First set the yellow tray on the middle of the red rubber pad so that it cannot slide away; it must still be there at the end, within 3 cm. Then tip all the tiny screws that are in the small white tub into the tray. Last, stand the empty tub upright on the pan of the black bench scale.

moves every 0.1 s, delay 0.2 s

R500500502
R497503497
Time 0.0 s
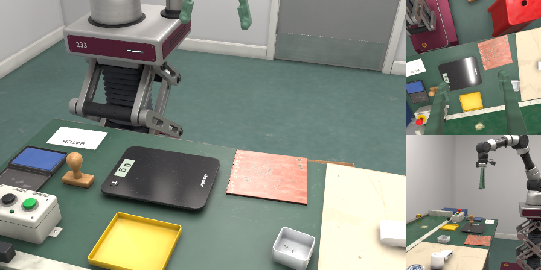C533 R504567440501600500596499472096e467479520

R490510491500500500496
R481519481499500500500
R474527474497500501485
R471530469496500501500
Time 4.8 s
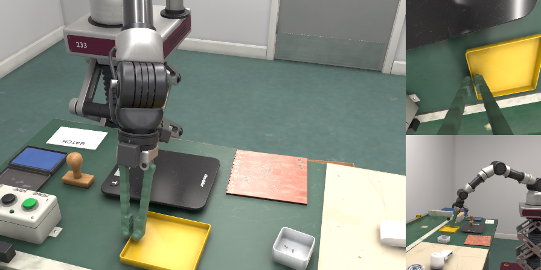C533 R467645387491595471596500470001e465527480

R501473502
R501472502
R500478502
hold
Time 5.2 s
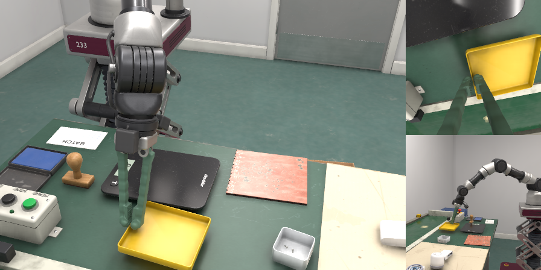C533 R467637387491595471596500470002e465523481

R500497501
hold
hold
R507497509
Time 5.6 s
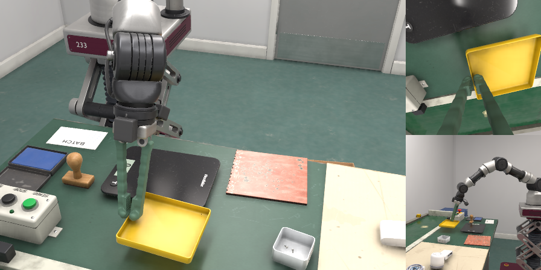C533 R467633387491595471596500470002e465520483

R516496517
R526494525499499500500
R532494532500498501500
R535494535500498501500
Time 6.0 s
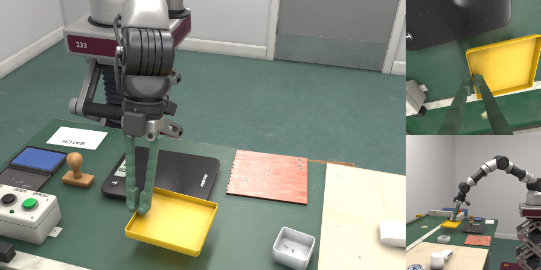C533 R471632392491595471596500471002e467517484

R537494535500498500500
R537495536501498500500
R537496537501498500500
R537497536500498500500
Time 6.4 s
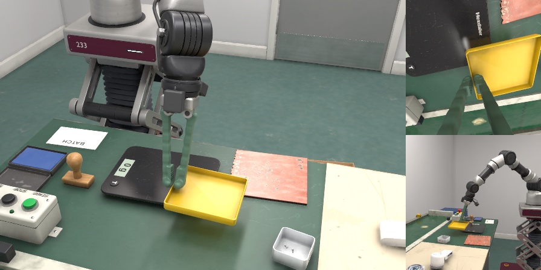C533 R487630406492595470597500474002e477509494

R537498536500497500500
R537499536
R537501536501498500500
R536507535500498501500
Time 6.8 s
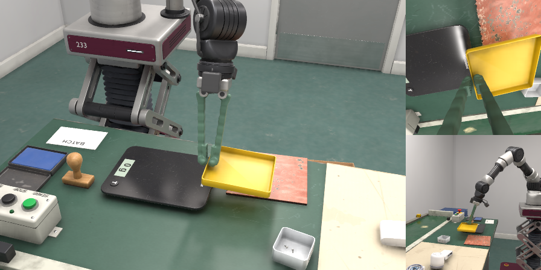C533 R503629422493595470597500478002e488504504

R532514531500498501500
R522523521
R511529512
R504525505
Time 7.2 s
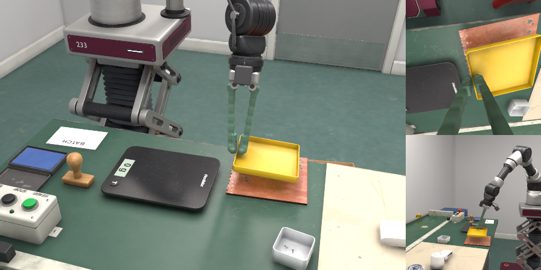C533 R518633435493595470598501480002e499505514

R501516502
R500507501
hold
hold
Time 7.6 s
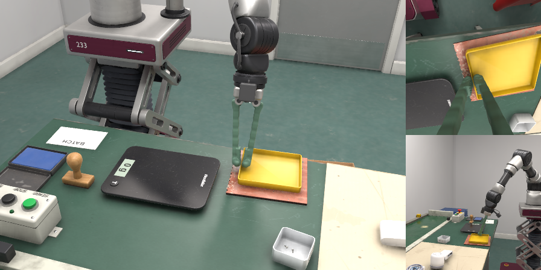C533 R519643437493595470598500480002e504512513

R500499502
R500499502500500500510
hold
hold
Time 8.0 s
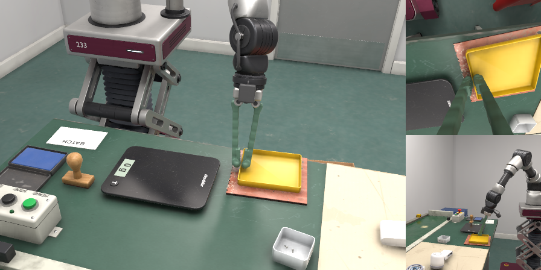C533 R519643437494595470598500480001e503512513

hold
R501498501
R501489501
R501479499499499500503
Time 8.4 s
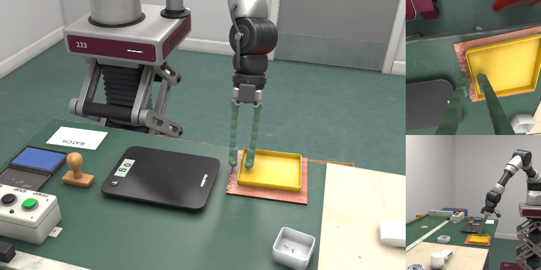C533 R519643437494595470598500480016e503512513

R503474491497494499500
R505475482495488497507
R506482477493485497500
R507490478493484497509
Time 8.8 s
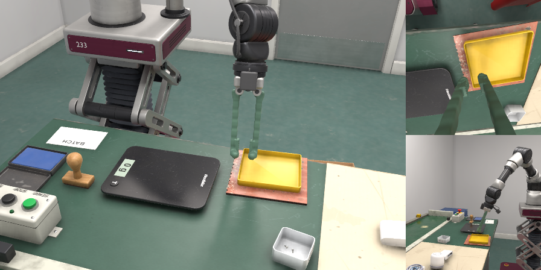C533 R521634434497594467599498487023e501507514

R508495479493484496500
R507497478492484496509
R506499478492484496500
R508500479493483496508
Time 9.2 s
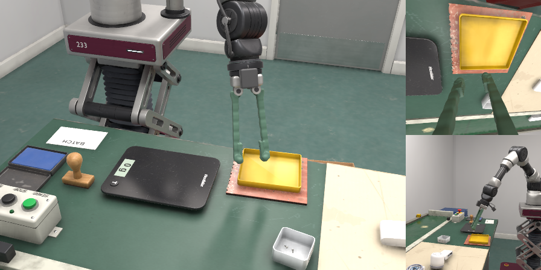C533 R523630423511590458599493511039e493504509

R507500479493484496500
R507500479492484496509
R508500480492483496500
R508500480493483496509
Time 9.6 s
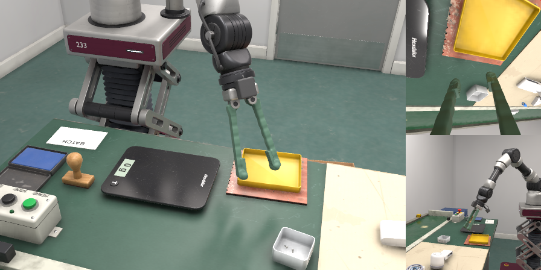C533 R526630413526584453593491536056e484506499

R507500479493483495500
R507501481493484495508
R508501482493484496500
R509500481492483496508
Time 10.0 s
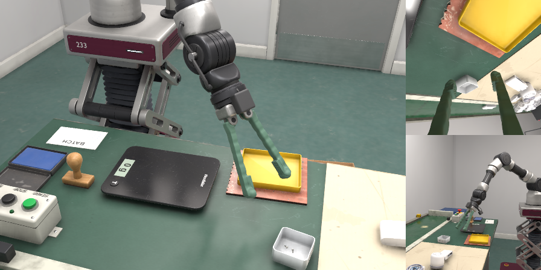C533 R529631403543577453581491558073e468513487

R508500481492483495500
R508499482493483495504
R508498479492483495500
R506497476492485495500
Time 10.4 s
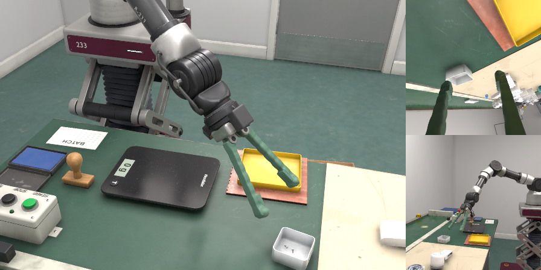C533 R533631394558569457563495577087e448528476

R504499477495489496500
R504500482497493498500
R504501493
hold
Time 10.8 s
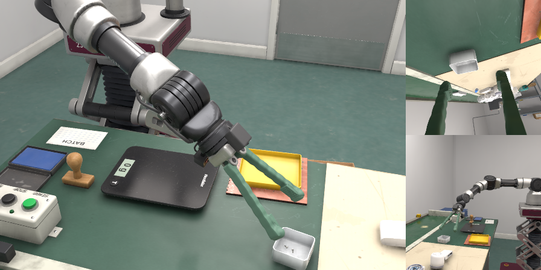C533 R535630382569563464547499588088e433557470

R502497503499500499500
hold
hold
R504504500
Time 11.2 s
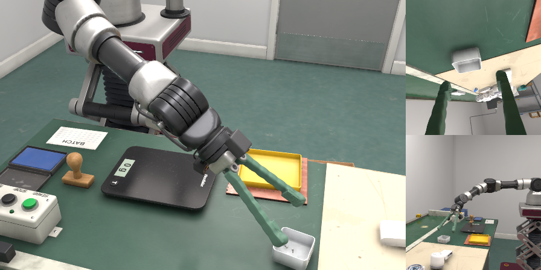C533 R535631381570562465545500589088e435563469

R508511497499501500500
R512519495
R513521494500501500500
R510519497
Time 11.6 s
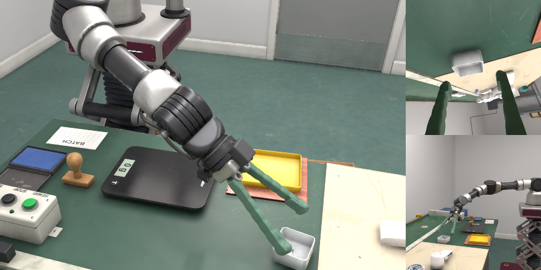C533 R538635379570562464546500589088e438566470

R507512501
R502503503
hold
hold
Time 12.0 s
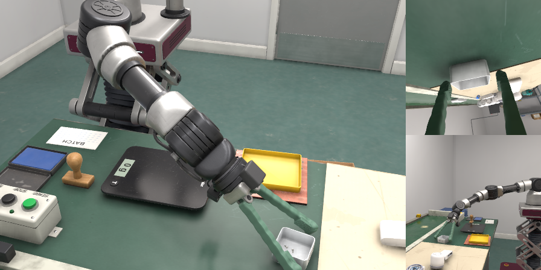C533 R542644376570562464546499589088e448576471

R500496505499501500460
hold
hold
hold
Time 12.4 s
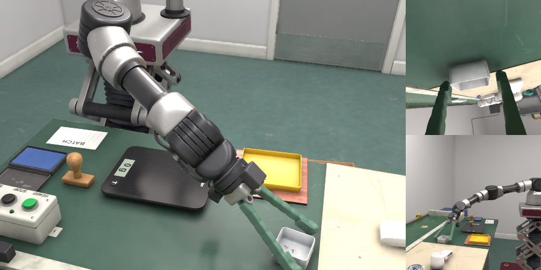C533 R542644376570562464547500588081e449576472

R499494505
R499485505
R499475504
R500470504
